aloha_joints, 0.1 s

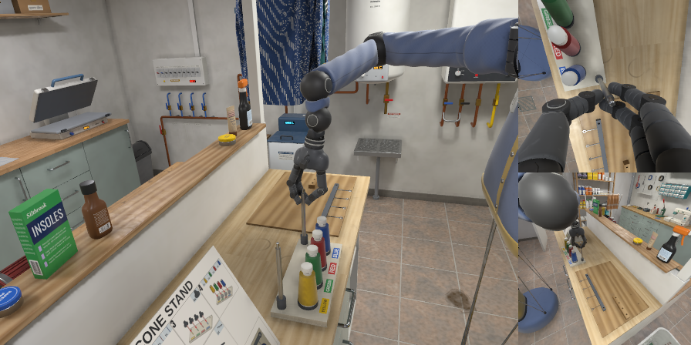R joints 87 51 -98 126 -76 -15 174, 633 -226 1056, 16 6 -99, 97 -19 14, 0, tips 0 -13 176, 15 15 179, -15 1 174. Torso joints 890. Base. Camera 376 784 1600, 35 -85 -39, -94 -35 -7
[1.523, 0.892, -1.713, 2.192, -1.335, -0.269, 3.029, 0.00, 0.000, -0.013, 0.176, 0.015, 0.015, 0.179, -0.015, 0.001, 0.174, 0.890, 0.000, 0.000, 0.000]

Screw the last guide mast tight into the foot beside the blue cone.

[1.520, 0.893, -1.714, 2.189, -1.333, -0.271, 3.023, 0.03, 0.000, -0.017, 0.176, 0.015, 0.018, 0.178, -0.015, 0.005, 0.174, 0.890, 0.000, 0.000, 0.000]
